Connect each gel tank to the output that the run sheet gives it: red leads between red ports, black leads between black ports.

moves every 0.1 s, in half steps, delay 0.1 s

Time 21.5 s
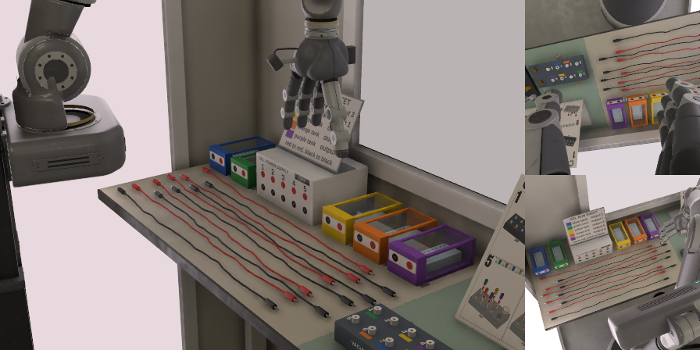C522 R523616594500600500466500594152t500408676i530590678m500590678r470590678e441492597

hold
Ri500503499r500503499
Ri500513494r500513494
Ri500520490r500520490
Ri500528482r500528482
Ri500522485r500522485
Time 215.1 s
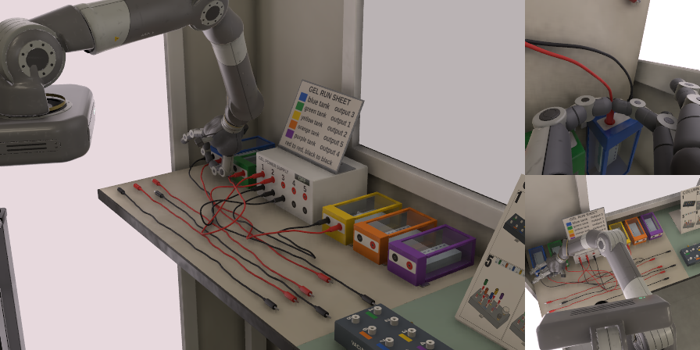C522 R458695765462579549451438562000t500487659i530595676m500508661r470594676e463568669

R521496507
R518496504
R512496503
R508498500
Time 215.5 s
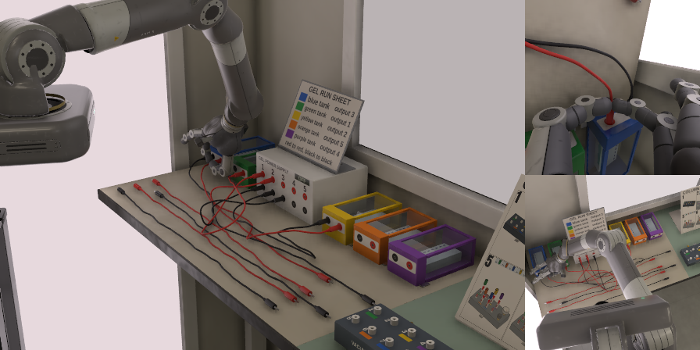C522 R458696765462579549451438562000t500487659i530595676m500508661r470594676e463568669

R506498499
R504498499
hold
hold
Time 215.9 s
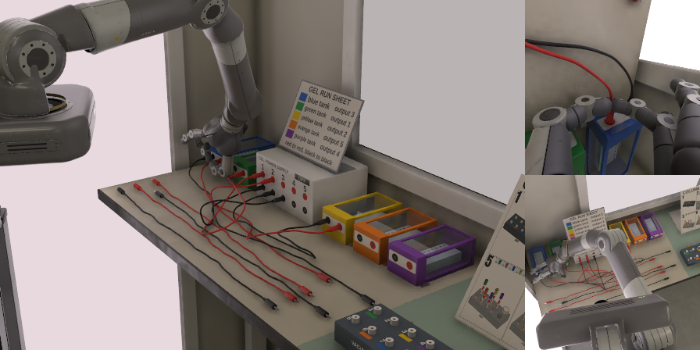C522 R458696765463579549451439562000t500487659i530595676m500508661r470594676e464568668

R504498499r500501500
R502498499t500503496i500510495m500494495r500510495
Rt500497498i500520489m500504498r500522487
R501498496t500493499i500519489m500509499r500522487
Rt500493500i500519487m500510500r500517489
R499498498t500494501i500513489r500510492
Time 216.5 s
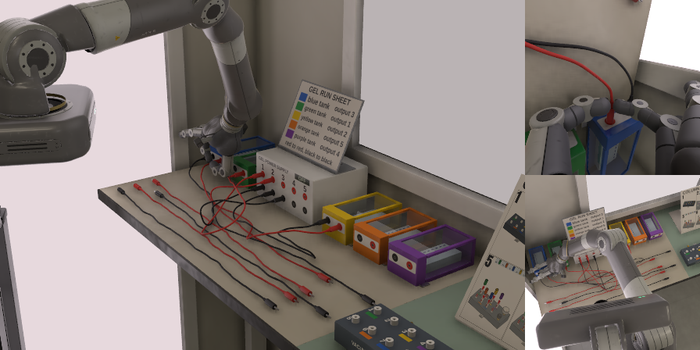C522 R458695765463579549451439562006t500484657i530613666m500513659r470615665e464567668

R496500499t500497500m500503500r500508494
R496498499t500499500
R499486498
R499474498
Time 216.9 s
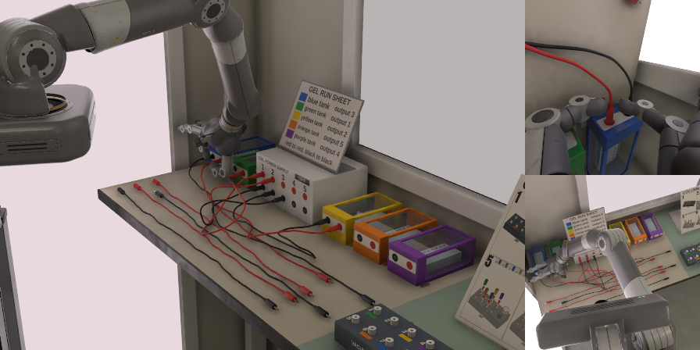C522 R457695765463579549451439562015t500480658i530624657m500518660r470625657e464567668

R497474497
R496480493i500500501r500501499
R488486483
R476488470i500500501
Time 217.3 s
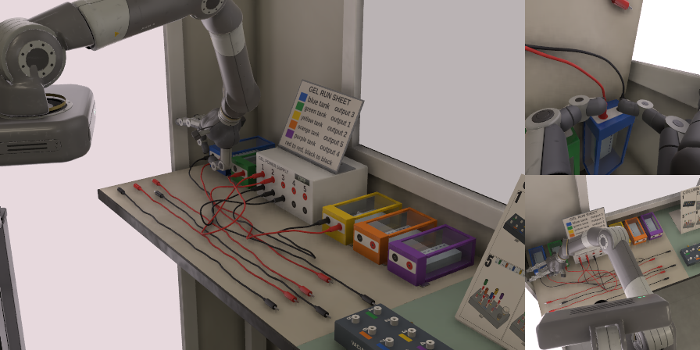C522 R457690764463579549450439562015t500480658i530625656m500518660r470623658e464562666

R467480457498504500500r500502498
R459470449496514499500
R451460445491530496500i500501499
R448454442483546492500
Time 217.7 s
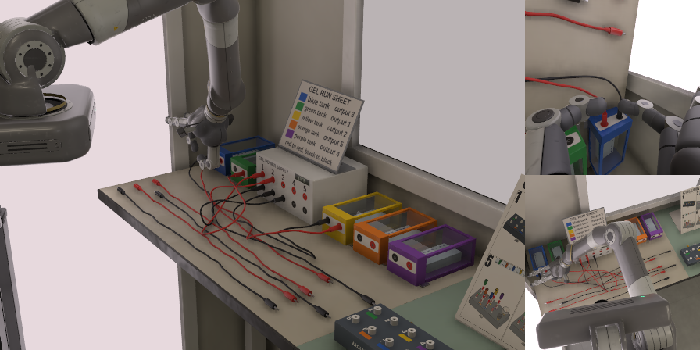C522 R449685754468580550455441567015t500480658i530623658m500518660r470623659e465553660

R446454440480556491500
R444456440477562493500
R452464441474560496500e404406533
R457472447476556498500e389418542
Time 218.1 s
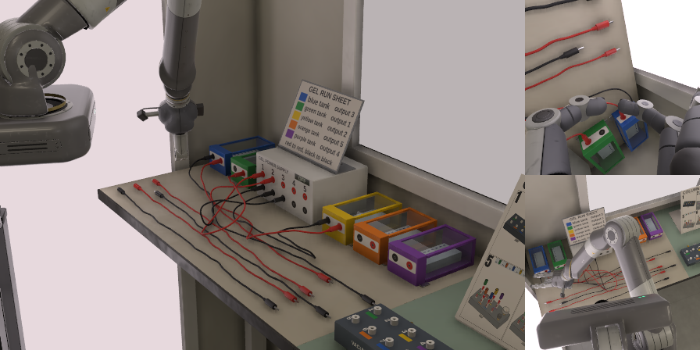C522 R439676742491588547482452586015t500480658i530623658m500518660r470623659e455532658

R463482456480550499500
R474494469484540500500
R482504479485534503500
R485506486487532503500
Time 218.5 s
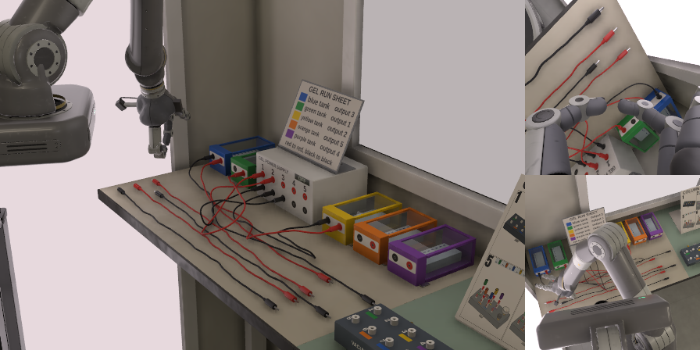C522 R432672732507594534516466593015t500480658i530623658m500518660r470623659e435518665

R486510489489534504500e463500526
R489530485484544507500e525530516
R494548482481554510500e554552517
R498556489480560514500e552562523
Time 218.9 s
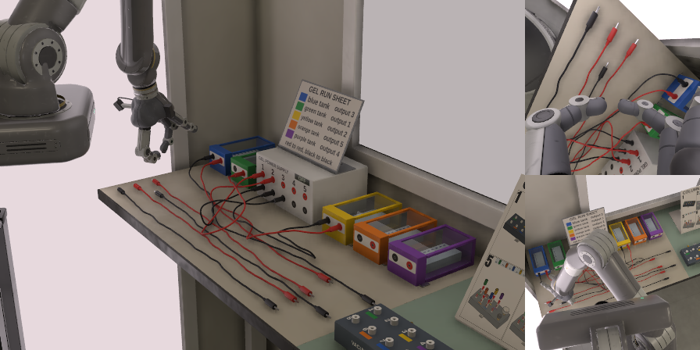C522 R429677727511598519548478585015t500480658i530623658m500518660r470623659e427519672

R500554498482560516500
R504544499489548514500
R506532499493532511500
R502516500497516505500
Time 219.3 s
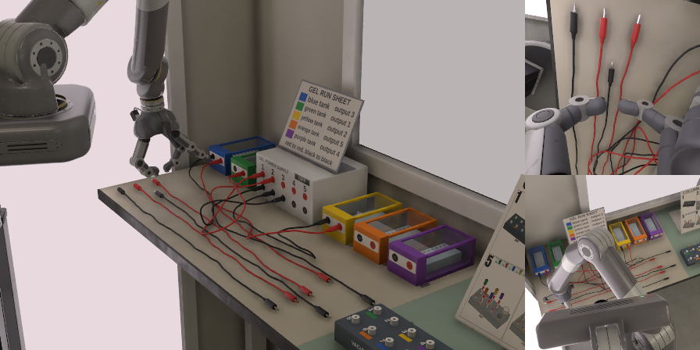C522 R430688726505600504579494561015t500480658i530623658m500518660r470623659e438532676

hold
hold
hold
R502516500
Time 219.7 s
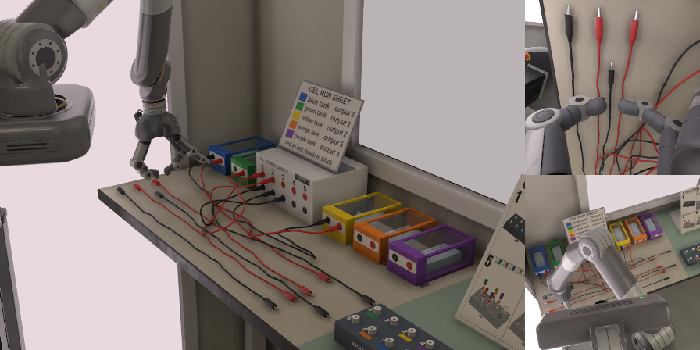C522 R429689726504600503582496557015t500480658i530623658m500518660r470623659e440535676

R500532500
R500542500500498500500
R500544500
R500540500
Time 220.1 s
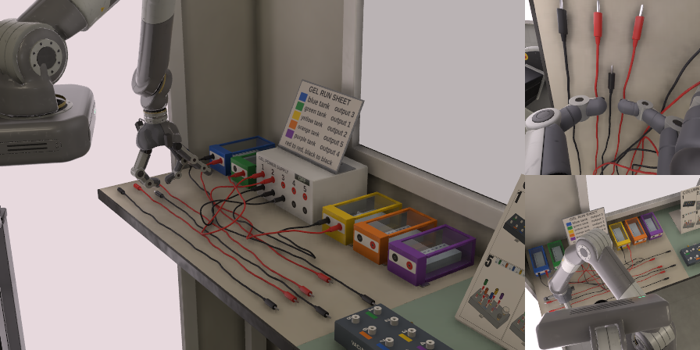C522 R430696726504600502581496558015t500480658i530623658m500518660r470623659e440539679

R500536500e489524522
R500530500
R500524500
R500514498
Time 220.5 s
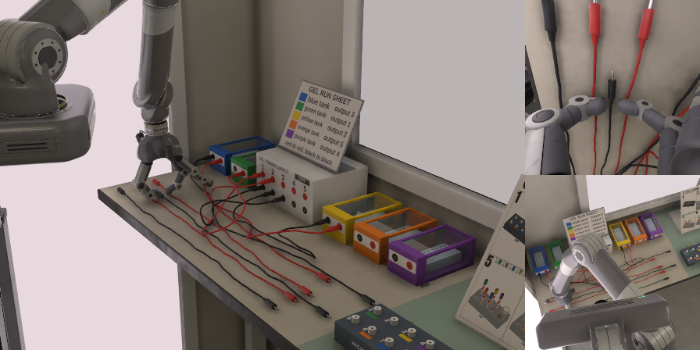C522 R430704727504600502581496558015t500480658i530623658m500518660r470623659e439545683

Ri500502498
hold
Rm500500501
hold
Rt500505501i500502498m500496501r500502498
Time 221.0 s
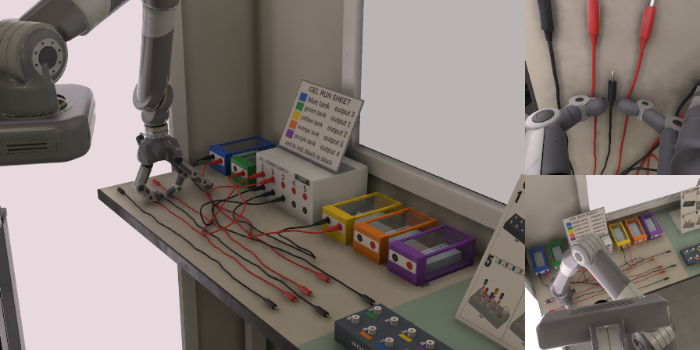C522 R430705726504600503581496558015t500480657i530623658m500518660r470623659e439546684

Rm500495500
Rt500505500m500495500
Rt500504500i500502498m500495500
Rt500504500m500495500
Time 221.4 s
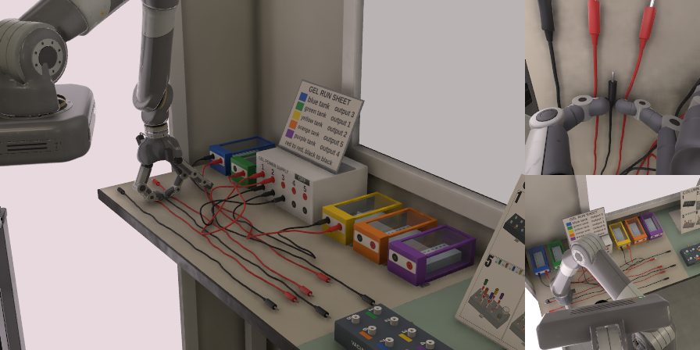C522 R430705726504600503581495558007t500484658i530623659m500514660r470622659e439546684

Rm500495500
Rt500504500m500495500
Rt500500499m500498499
Rt500503498i500501499m500495497r500501499
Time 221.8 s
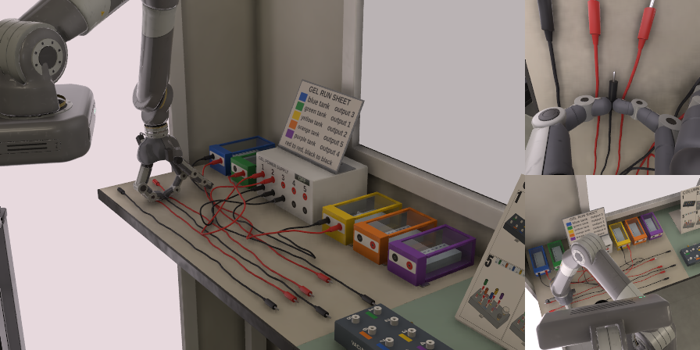C522 R430705727504600503581495558001t500486658i530622659m500510661r470622659e438546684

Ri500498501m500494497r500498501
R500498498i500497503r500497502
R500484500i500497502r500498502
R500468500t500503499i500499501r500500499
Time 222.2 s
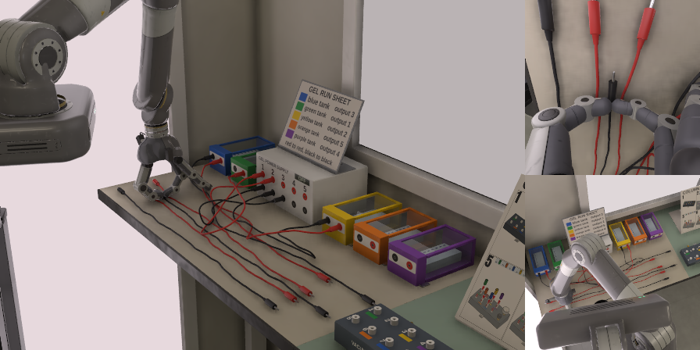C522 R430704726504600503581495558000t500487658i530618663m500509660r470616665e439546684

R498460500t500504498i500498501m500494497r500501499
R500462498i500494504r500499500
R500480498t500505498m500493496r500499500
R500494502t500505497i500492505m500492495r500500499
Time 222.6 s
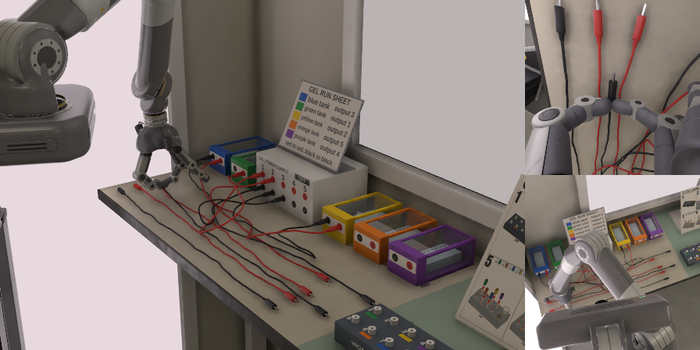C522 R430696726504600503581495558000t500487658i530614666m500509660r470611668e439540680

Rt500506497i500492505m500491495r500501499
R500500500i500492505r500502499
Ri500492505r500502499
R502494499t500504498i500492505m500494497r500502499
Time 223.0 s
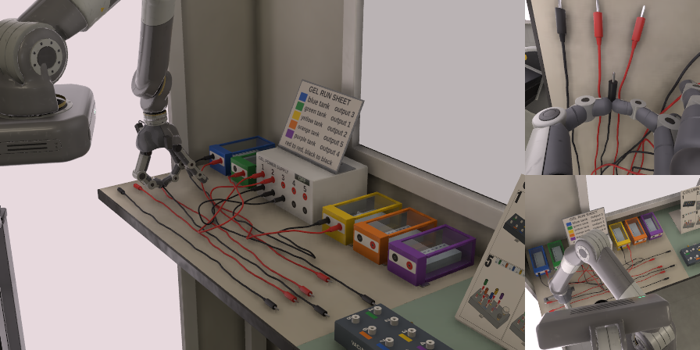C522 R430696726504600503581495558000t500487658i530605671m500509660r470607671e440540680

R505474495500506500500t500502499i500494503m500495498r500502498
R512450493500514500500i500499500r500502498
R522424487498526500500r500504497e495440460
R532406479498536500500t500503498m500495497
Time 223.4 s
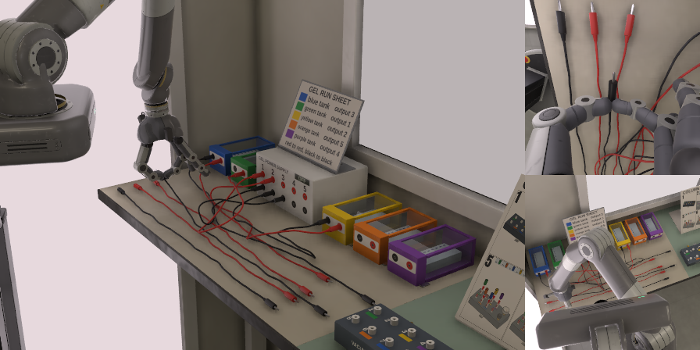C522 R431689725504600502585495552000t500487658i530599674m500509660r470605672e440535677

R542398469497542497500t500504498i500499500m500494496r500505497
R555400459496546499500i500497501m500493495r500503498
R569412451496548499500t500505497i500496502m500492495r500502499
R581430443496548499500t500506497m500491495
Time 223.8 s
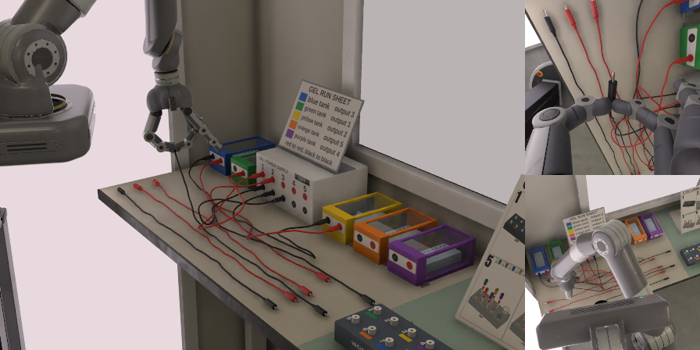C522 R442667718506600500598494521000t500487658i530598674m500508660r470608670e439519663

R591454435496548501500t500506496i500497501m500491494r500499500
R598476433496548501500i500498501e546496435
R602504434496548501500e569522436
R603528436496548501500e566536454
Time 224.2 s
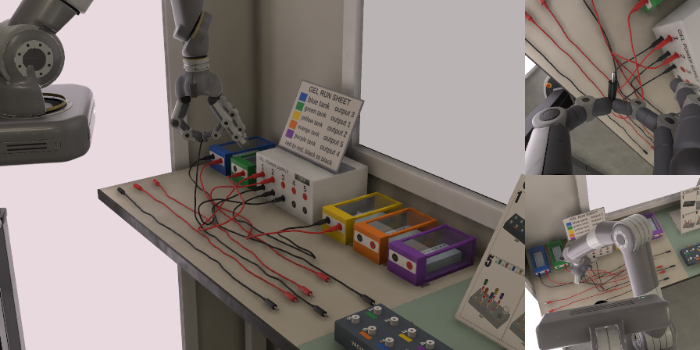C522 R462658704505600495599494485000t500487658i530595676m500509660r470603673e443512647

R598550443496548499500e565550468
R589564453496548499500e561558484
R583580460496548499500e558568499
R579588471496546499500e560582500
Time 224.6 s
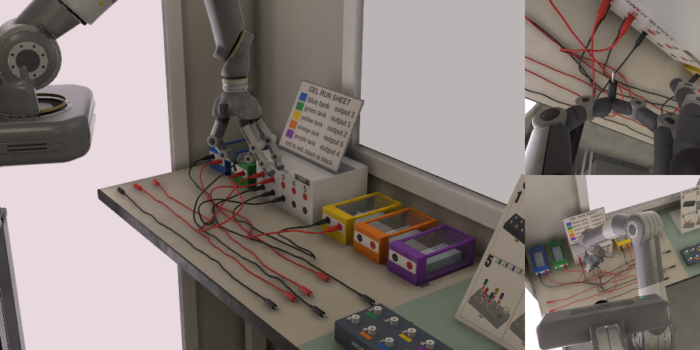C522 R481668693502600491588494454000t500487658i530595676m500509660r470602674e458523639

R571594478498546500500e557590501
R559592485498546500500e552592498
R543578494498542500500e538582503
R530562503500536500500e526566502
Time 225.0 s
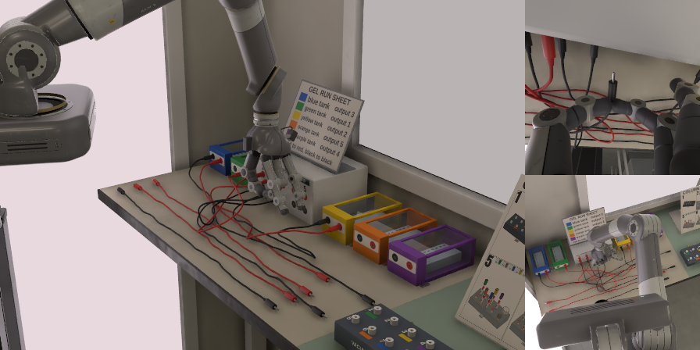C522 R497690687496599488563494423000t500487658i530595676m500509660r470602674e471543639

R519542507500524498500e519548498
R513524507500514498500
R505510505t500505497
Rt500504498i500499500m500494496
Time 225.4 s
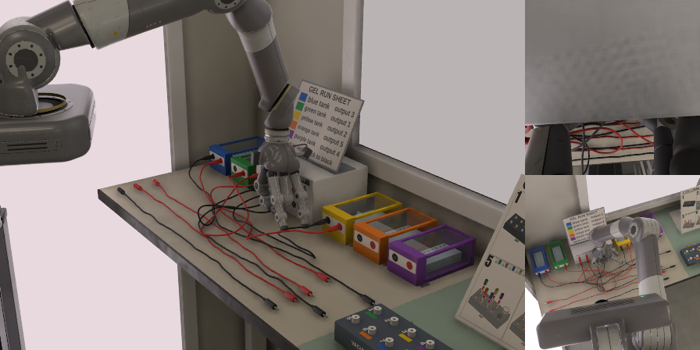C522 R502698688494599489549493413000t500487658i530595676m500509660r470602674e476554639

Rt500503498i500502499m500495497r500507495
R500500500i500504498r500508495
Ri500506497r500509494
Ri500505498r500509494
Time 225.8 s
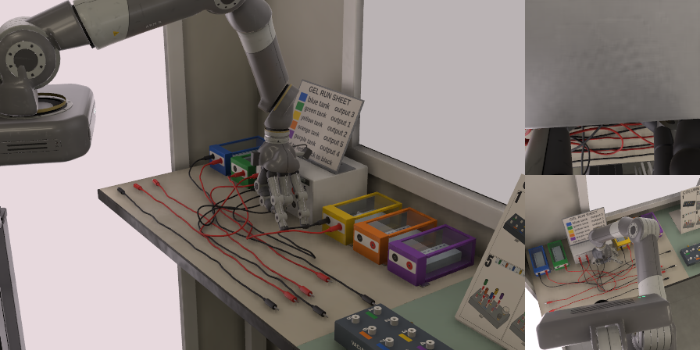C522 R501699688494599489550493413000t500487658i530597675m500509660r470604673e476555639

hold
Ri500503499
R502500500
R505500503
R507500506
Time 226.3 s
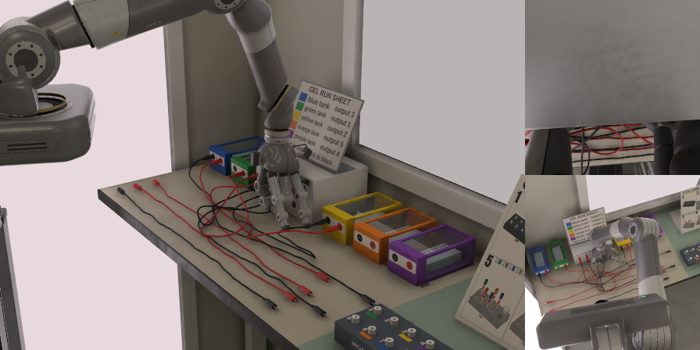C522 R502699688495599489550493413000t500487658i530602673m500509660r470608670e476555639

R509500506
R511500507
R509500506501502496500
R507500504504502493500t500504498i500498501m500494497r500503498
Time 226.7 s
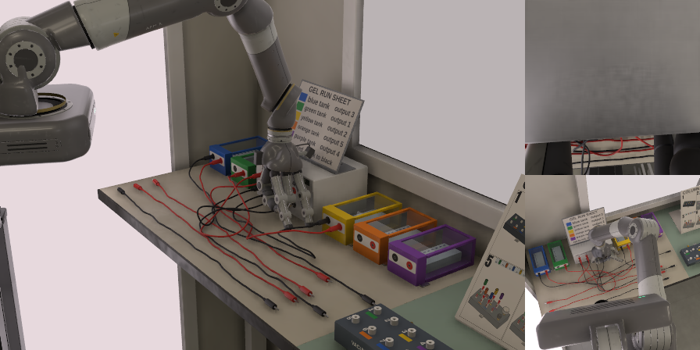C522 R503699690495599489550493414000t500487658i530603673m500509660r470609670e476556639

R506496501506502491500i500496502m500493496r500501499
R508494502504500491500t500505497i500495502m500492495
R508494502i500495502m500491495r500499501
Rt500506496i500496502m500490494r500496502
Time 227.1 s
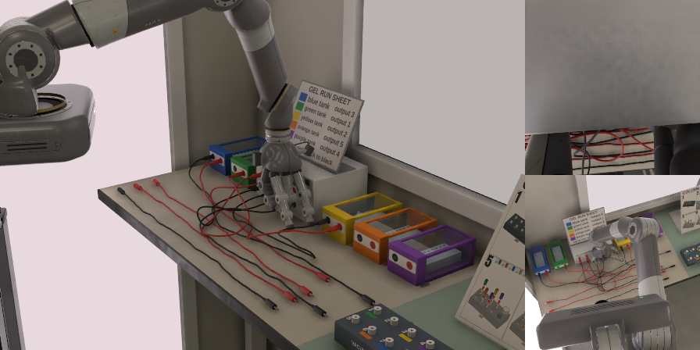C522 R504698690500600492549493413000t500487658i530599674m500509660r470609669e475553640

Rr500495503
Ri500498501r500496502
R506498499r500496502
hold
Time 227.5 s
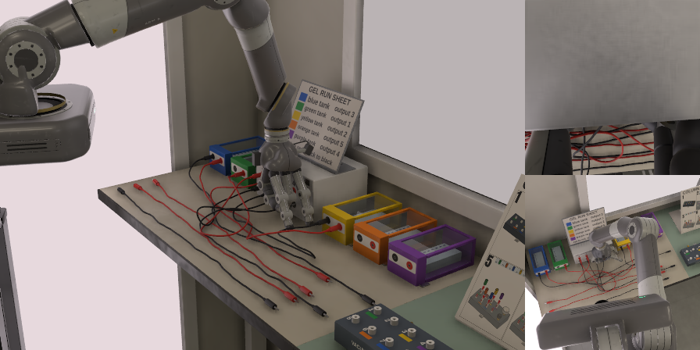C522 R504698690501600492549493413000t500487658i530596676m500509661r470605672e475553640

R505498503r500495502
hold
R501500502500500502500r500495502
R498502501496500509500r500495502
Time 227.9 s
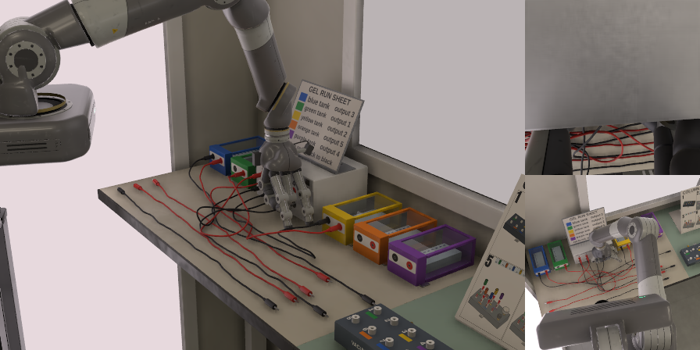C522 R504698690501600492549493413000t500487658i530595676m500509660r470599674e475553640

R494504499493500513500
R491504496
R489500493
R491500494
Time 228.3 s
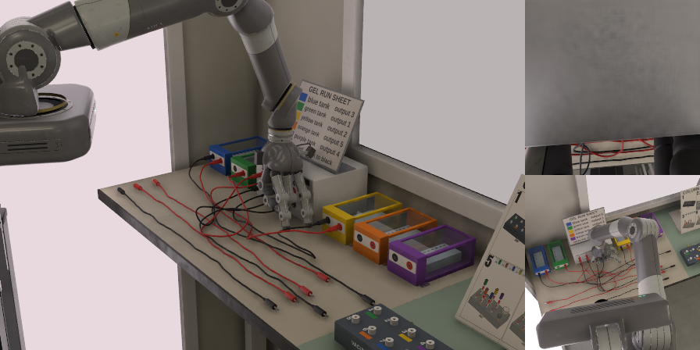C522 R503699690495599489549493413000t500487658i530595676m500509660r470595676e476556639

R495500497
hold
R500500500
hold
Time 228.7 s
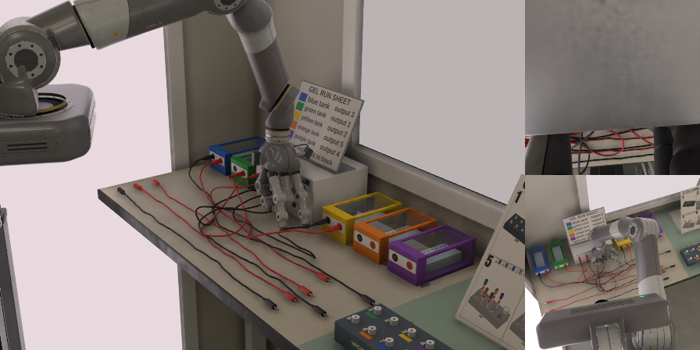C522 R502699689495599489549493413000t500487658i530595676m500509660r470595676e476555639

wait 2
R502500500
R504502501
R505502503
R507502506
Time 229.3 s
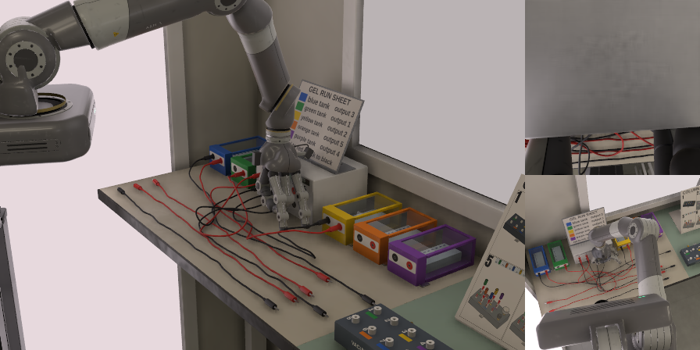C522 R503699689495599489549493413000t500487658i530595676m500509660r470595676e476556639

R509502506503500497500
R507500506503500495500
R507496504504502493500
R508494502504502491500
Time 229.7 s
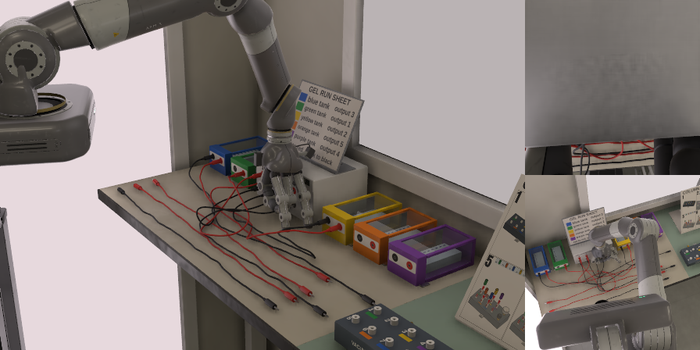C522 R504699690496599490549493413000t500487658i530595676m500509660r470595676e476556639

hold
R506496501
hold
hold
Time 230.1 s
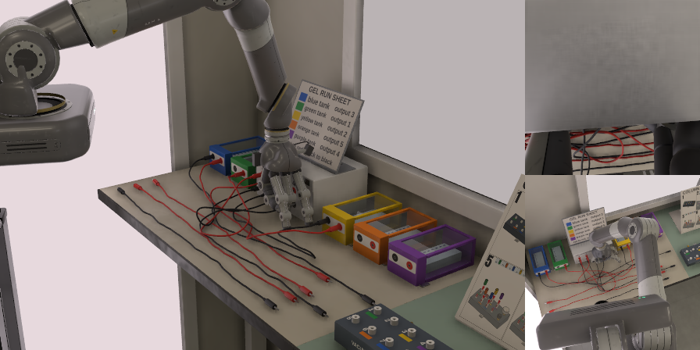C522 R504698690500600492548493413000t500487658i530595676m500509660r470595676e475553640

hold
hold
hold
hold
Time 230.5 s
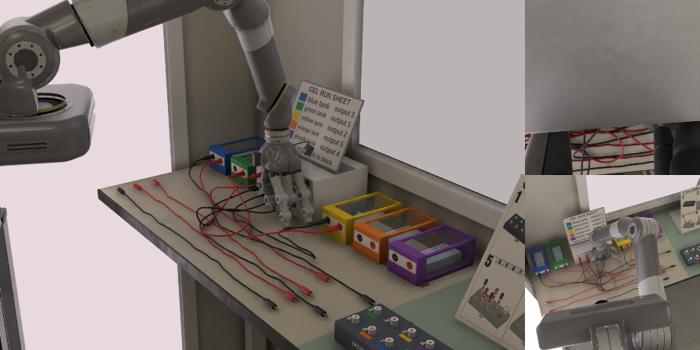C522 R504698690500600492548493413000t500487658i530595676m500509660r470595676e475553640

R500502502497498505500
R496504501493498513500
R490504498
R489502493
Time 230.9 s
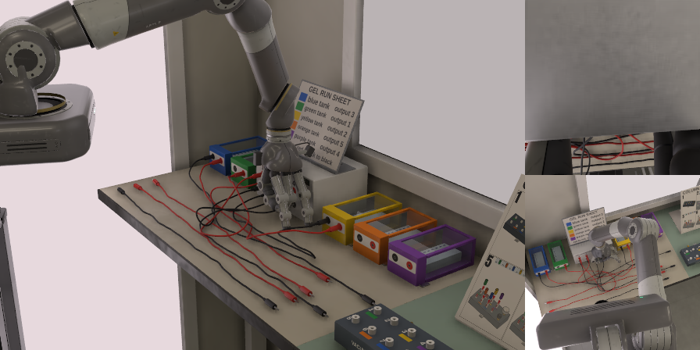C522 R504699690496599490549493413000t500487658i530595676m500509660r470595676e476556639

R489500493
R495500497
hold
hold
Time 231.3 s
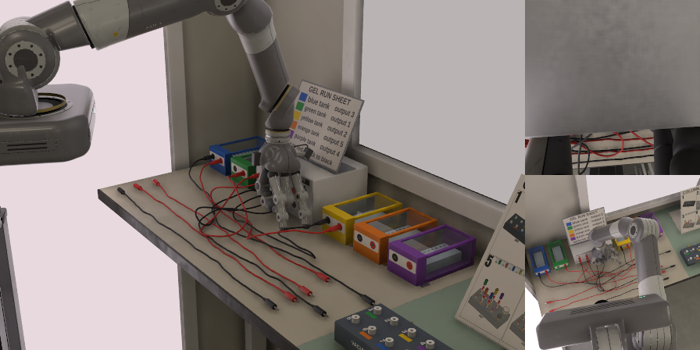C522 R502699689495599489549493413000t500487658i530595676m500509660r470595676e476555639

R498500500
hold
hold
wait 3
R502496500
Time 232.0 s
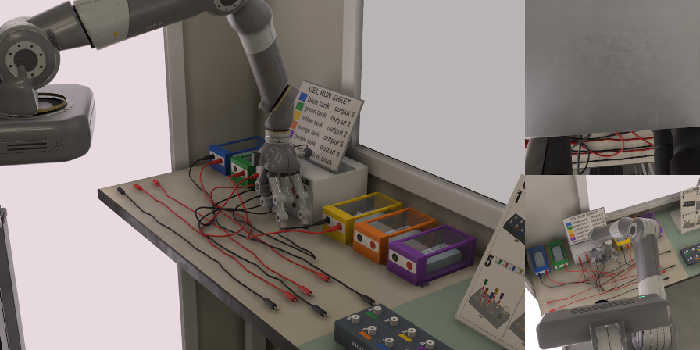C522 R502699689495599489549493413000t500487658i530595676m500509660r470595676e476555639

R504494501
R507494504
R509498506t500505497m500491495
R509500506500500498500t500503498m500494497
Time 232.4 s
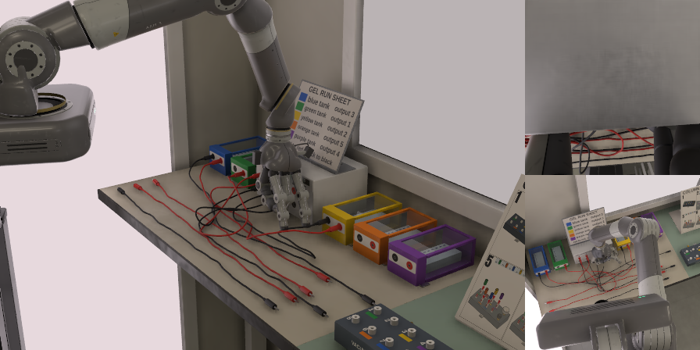C522 R503698689495599489549493413000t500487658i530595676m500509660r470595676e476555639

R507502504503500495500i500503499m500495497r500502499
R506498499506502491500i500505498r500505498
R507492497506502491500m500494497
Rt500505497i500501499m500493496r500501500
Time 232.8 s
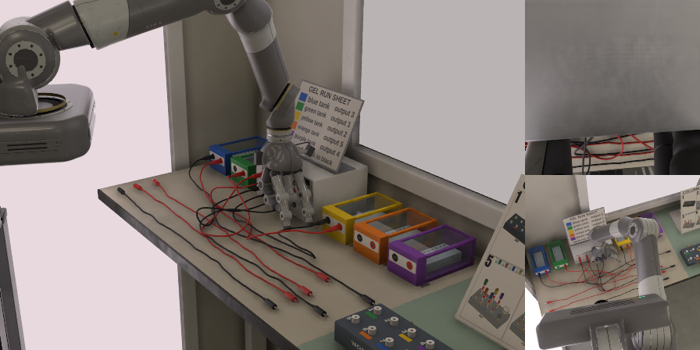C522 R504698690498600492549493413000t500487658i530597675m500509660r470596675e476554639

R502498500500500498500i500498501r500498501
Ri500497501m500492496r500497501
Rt500507496i500497501m500491495r500497501
Rm500490494
